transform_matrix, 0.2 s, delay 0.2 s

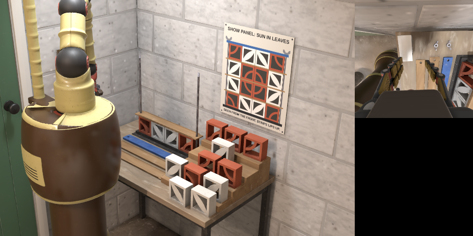R 354 398 173, 1 0 -100, 99 10 1, 68. Base. Camera -917 -1639 1255, 61 67 -41, 74 -67 1
matrix: -0.100 0.995 0.011 0.354 0.995 0.100 -0.004 0.398 -0.005 0.010 -1.000 0.173; gripper: 0.068
base: 0.000 0.000 0.000

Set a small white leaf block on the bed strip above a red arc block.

matrix: -0.100 0.995 0.004 0.322 0.995 0.100 0.002 0.422 0.001 0.004 -1.000 0.148
